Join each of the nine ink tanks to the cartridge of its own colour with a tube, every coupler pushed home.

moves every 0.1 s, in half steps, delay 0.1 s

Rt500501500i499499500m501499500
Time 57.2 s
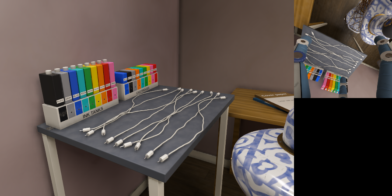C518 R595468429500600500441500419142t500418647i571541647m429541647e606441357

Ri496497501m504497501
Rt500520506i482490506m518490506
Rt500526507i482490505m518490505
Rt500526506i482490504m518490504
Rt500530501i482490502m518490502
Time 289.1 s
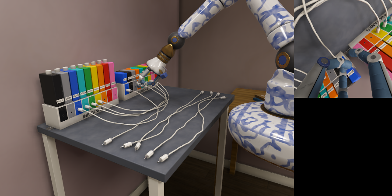C518 R491561489438578507422438506023t500512628i520511647m480512646e593463469

R473498407498462506500
R473498407498462506500t500501498
R473498407498464504500t500501497e494534530
R473498407498464504500e488538530
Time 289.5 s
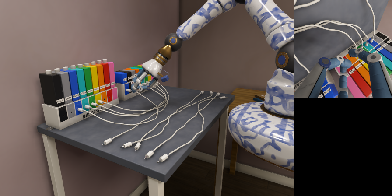C518 R485561466436576487426435483023t500512627i520511647m480512646e593469475

R473500407498462506500e482540527
R473500407498462506500t500500499e476544527
R473500409496464505500e469548524
R473502409496464505500
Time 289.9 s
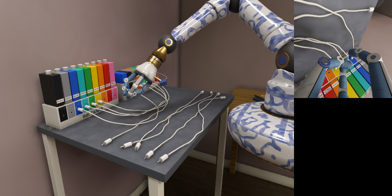C518 R479561446440574469435432465023t500512626i520511647m480512646e588477480

R473504407496462505500
R473504409497462503500t500500501
R473508409497464503500
R472512406496464505500t500500501
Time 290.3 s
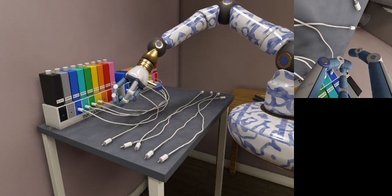C518 R474561428448572454447430452023t500512626i520511647m480512646e580486482

R473514409496466505500t500500501
R478524426497476503500t500499502
R484530444497486501500
R491520468500492500500t500499502
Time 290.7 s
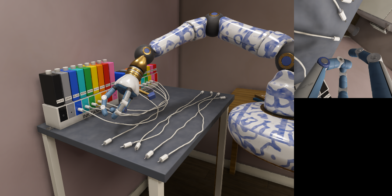C518 R469567409458569441460428444022t500512628i520511647m480512646e566499479

Rt500500501
Rt500501498
Rt500501497
R500504500
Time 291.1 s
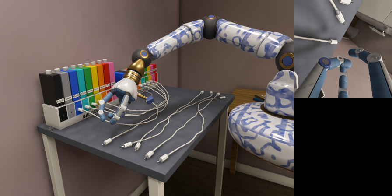C518 R469567408459569441461428443022t500512628i520511647m480512646e564500479

R497522497499502502500
R493544491t500500499
R492560488500502500500
R494564489
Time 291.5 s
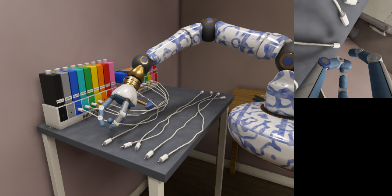C518 R467576406458569441461428443023t500513626i520511647m480512646e562504478

R498552495
R499538497t500500501
R500520500
hold
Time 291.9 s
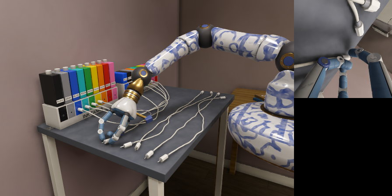C518 R467584406458569441461428443023t500513626i520511647m480512646e559508477

R500506500t500498502
Rt500498503
Ri492495500m508495500
Rt500497503
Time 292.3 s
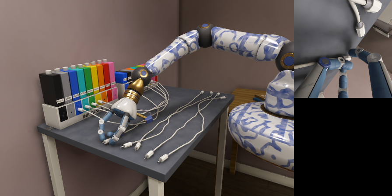C518 R467584406458570442460428443022t500514627i518511647m482511647e559508477

Ri491495500m508495500
Rt500498500i490494498m510494498
Rt500499499i490493497m510494498
Ri489492495m511494496
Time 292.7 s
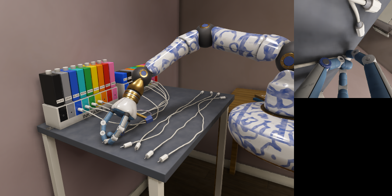C518 R467584406458569442461428443012t500514626i513507648m487507648e559508477

Ri489493495m512494495
Rt500499500m511494495
hold
hold
Rt500512487
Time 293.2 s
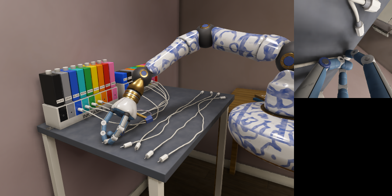C518 R467584406457569441461428443012t500514625i513507649m488506648e559508477

Rt500513485
Rt500511486
Rt500505491
Rt500502494
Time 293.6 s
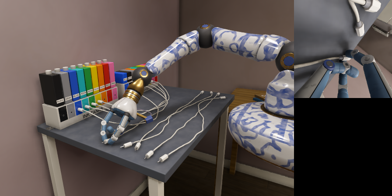C518 R467584406457569441461427443021t500527610i513507649m488507648e560508478

Rt500501495
Rt500500496
hold
Rt500500499i488494495
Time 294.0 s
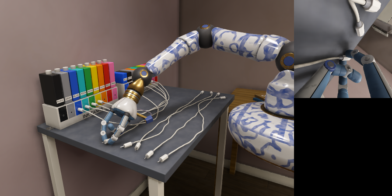C518 R467584406457569441461427444021t500528602i513507649m488507648e560509478

Rm511494495
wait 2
R499480502501506498500
R500452506501512498500
R499434517503524497500i489497495m511498495
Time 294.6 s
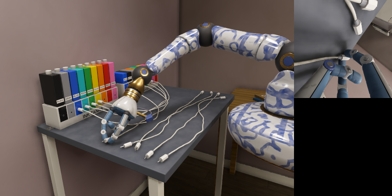C518 R467579406455569443458428445019t500528603i512503648m488503648e561503477

R501436529503534497500i489499496m511500496
R500446537504538495500
R498456547504538495500
R496466552504538495500i489499495
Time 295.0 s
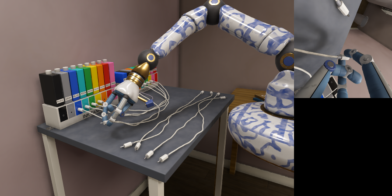C518 R466567414444572458443430456020t500528603i513504649m488503648e565481469

R496474557502538494500t500500498
R497478559502540494500
R496484561504540495500
R496488561503540497500
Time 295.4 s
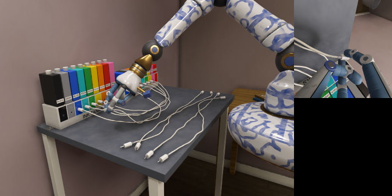C518 R465563426438574474432433472020t500528601i512504648m488503648e568470460

R496492563502540496500
R495494565502538494500
R494494562502538494500
R494496562502540494500
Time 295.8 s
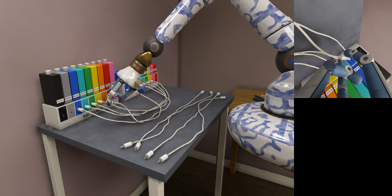C518 R464561442436576495424436494020t500528600i512504648m488503648e567461445

R496498563500540494500
R493502564500540494500
R493504564500540494500
R492506562500540494500
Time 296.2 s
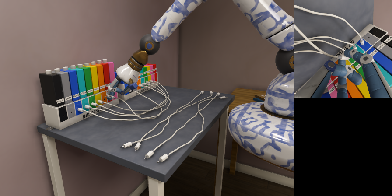C518 R463561454439579511423438515020t500528601i512504648m488503648e564460437

R490510561500538494500
R486520561500538496500
R482530560500538496500
R480540548500528496500e454544492
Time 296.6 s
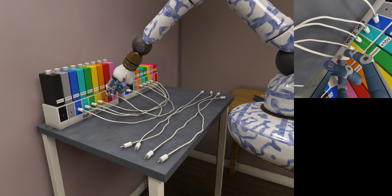C518 R460565469449581528429442540020t500528600i512504648m488503648e554467428

R479544535501516498500
R487532521
hold
hold
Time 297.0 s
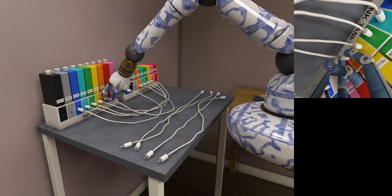C518 R457571474452582531432442545020t500528601i512504648m488503648e549473429

R502500501
hold
R502502501499500497500
R503504499498500495500
R499504502
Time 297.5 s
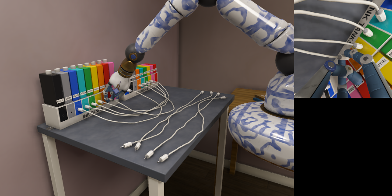C518 R458571474453582531431443545020t500528600i512504648m488503648e549473430

R494500504
R491498505
R489498506
R489500506
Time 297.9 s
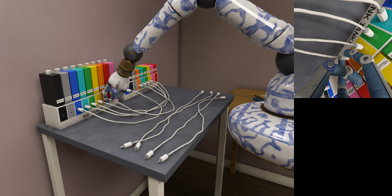C518 R456572475454583531430444545020t500528601i512504648m488503648e548474431

R491500507
R496500505
hold
hold
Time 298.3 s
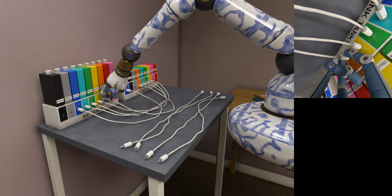C518 R455572476453583531430444545019t500528601i512503648m488503648e547475432

R495500502
R491500505
R491500507
R491498505
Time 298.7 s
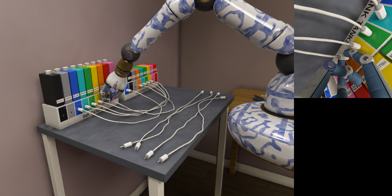C518 R454572476454583531430444545019t500528600i513502648m488501648e547476432

R494500504
hold
hold
hold
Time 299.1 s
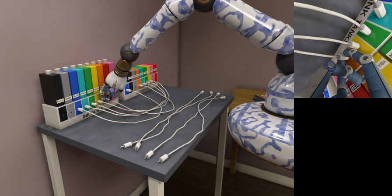C518 R453571477454583531430444545019t500528601i513502648m488501648e547476433

Rt500500499i508505500m492504500
Ri507504499
Ri507504499m493504499
Rt500500501i507505500m493506500
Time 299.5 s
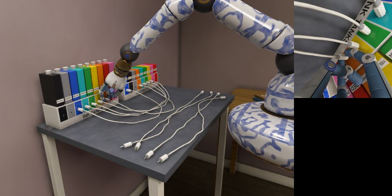C518 R453571477453583531430444545025t500528600i517504647m484504647e546477433

Ri503505500m497506500
Ri500504500m499505500
Rt500500502i498504500
Ri499502500m501501500
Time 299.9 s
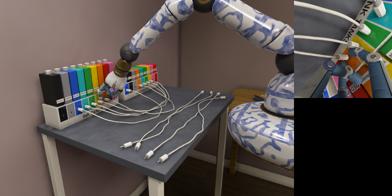C518 R453572477453583531430444545033t500528602i520511647m480511647e546477433

hold
Ri499500500
hold
Ri499500501
R503500497
R521502487501500503500i501500500
R538502477
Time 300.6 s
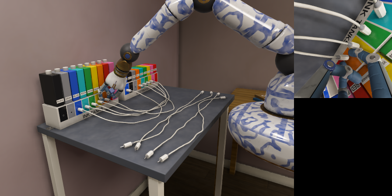C518 R455572476453583531431444545033t500528603i519511647m480511647e547475432

R531500482501500503500i500500499
hold
hold
Ri500501500
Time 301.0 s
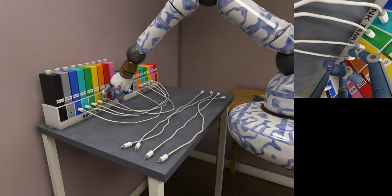C518 R458572474452582531431442544033t500528602i519511646m480511647e549472429

Ri492496501m508496500
Rm509496500
Ri491495499m509495499
Ri489494497m511494497
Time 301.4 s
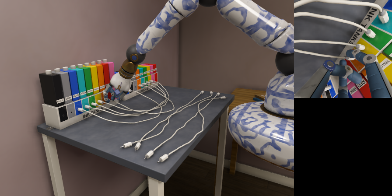C518 R458572474452582531431443544022t500528602i512507647m488507647e549472429

hold
Ri492495497m508495497
Ri488494493m512494494
Ri485493491m515494492
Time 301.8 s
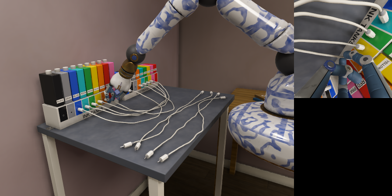C518 R458572474452582531431443544015t500528603i509504647m491504647e549472429

Rt500500499i483494490m516494490
Ri483495490m517495490
Ri482497490m518496490
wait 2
R491498505
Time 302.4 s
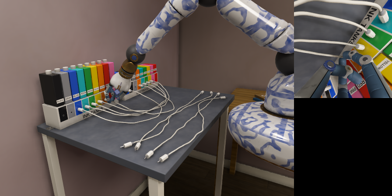C518 R458572474452582531431442544014t500528602i508503646m492503646e549472429

R480494511
R473492517
R471494518
R471494518t500500499i492510500m507511500
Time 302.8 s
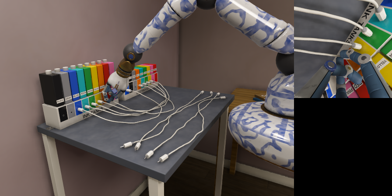C518 R455571476453582531431443545017t500528601i508493643m492493643e547475431

R472494521i493511501m505512501
R475500518i494512502m503513502
R477502514t500500501i496512503m502514503
R481506514t500500502i498514505m501515505
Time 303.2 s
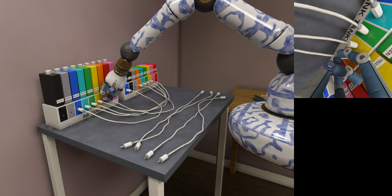C518 R453570477453583531430444545022t500528601i508489641m490489641e547477433

R485508511i502516507m500515507
R498506504
R513506495
R523508486
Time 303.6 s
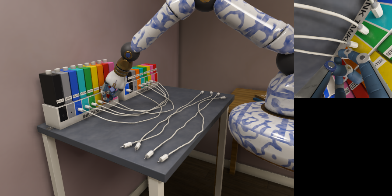C518 R455571476452582531431443545017t500528602i509496645m490495645e547475432

R528510484t500499498i492510498m509510498
R521506487i488508495m512508495
Rt500500499i484505493m515506493
Ri482499490m516501491
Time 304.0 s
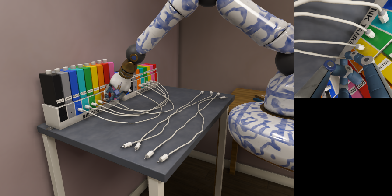C518 R458572474452582531431443544018t500528601i509509647m492508647e549472429

Rm517495490
R502498501t500500501i498508497m502504497
Ri503511499m495508499
Ri504510499m495508499
Rt500500498i507507499m493506499
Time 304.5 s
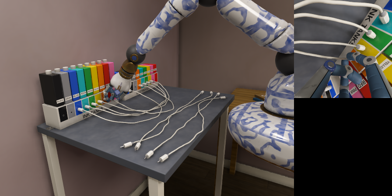C518 R459572474452582531431443544024t500528602i509514646m491512646e549472429

Ri511504502m493502502
Ri512499503m495498502
Ri505494502m497496502
Rt500500501i500494500m498495500
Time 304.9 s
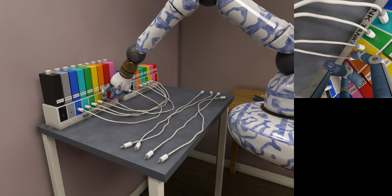C518 R459572474452582531431443544037t500528600i521518647m482516647e549472429

Ri498495499
Rt500500501
Rt500500502
hold
Rm499500500
R503496499
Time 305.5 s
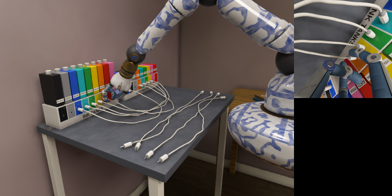C518 R459572474452582531431443544033t500528602i520512647m481512647e549472429

R520482498500502500500
R545468497502506501500
R571462506501512503500
R587468519501520503500
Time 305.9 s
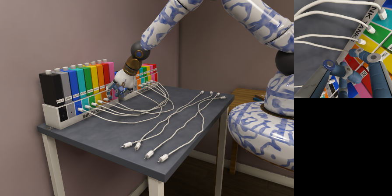C518 R467567474452581534434441547033t500528603i520512647m480512647e554465425

R596476531503526503500
R597480533504528502500
R597484538504530502500
R596488540504530502500
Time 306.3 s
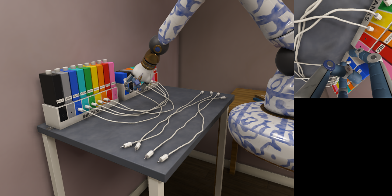C518 R488562481458579544445439558033t500528602i520512647m480512647e562458417

R595492541504528502500
R595494543506528502500
R596496544506530502500
R595496543504530502500
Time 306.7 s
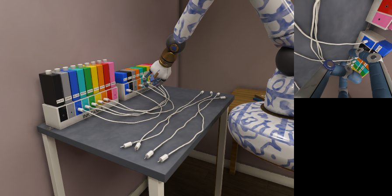C518 R508561490466577554460436566033t500528603i520512647m480512647e565455410

R595498543504530500500
R594498545506528500500
R595498543506528500500
R595500543504530500500
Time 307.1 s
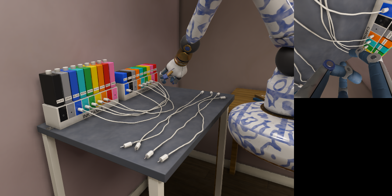C518 R526561498475575561473434570033t500528602i520512647m480512647e566455408

R594500545504530500500
R594502545506528500500
R594502545506528500500
R595504543504528500500
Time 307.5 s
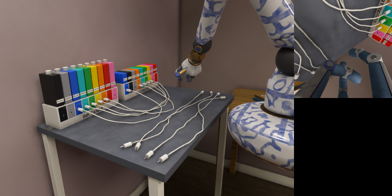C518 R550561509490573568490431572033t500528602i520512647m480512647e564457411

R593506543504528500500
R593508543505528498500
R590510544505528498500
R589516541504526500500e473526545
